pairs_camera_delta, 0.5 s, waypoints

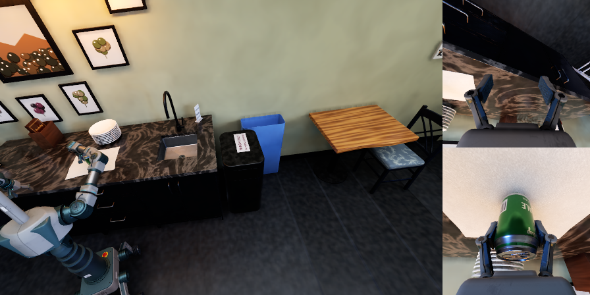R -1135 94 1714, -1 48 88, -95 27 -16, 66. L -1401 321 1417, -3 57 82, -86 40 -31, 86. Base. Camera 1330, -9 -73 -67

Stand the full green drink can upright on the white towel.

R: position x=+0 y=+2 z=+1 rotation rx=+0.0 ry=+0.0 rz=-0.1 grip=+30 | L: position x=+0 y=+0 z=+0 grip=+1 | base forward=+0 left=+0 turn_left=+0.0
